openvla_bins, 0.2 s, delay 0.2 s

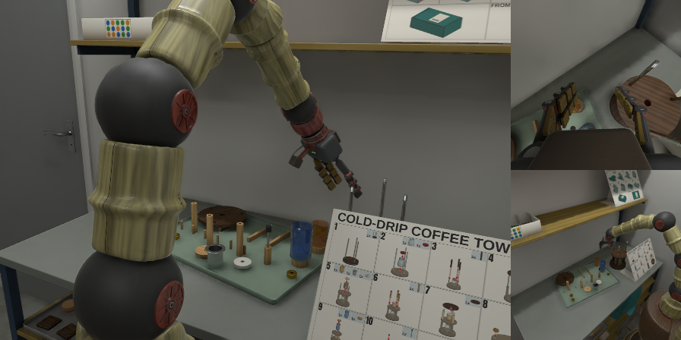R 241 44 1086, 50 70 51, 48 27 -84, 82. Base. Camera 1397, 2 -96 -28

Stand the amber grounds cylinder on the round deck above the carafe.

114 142 149 125 126 130 158 128 128 128
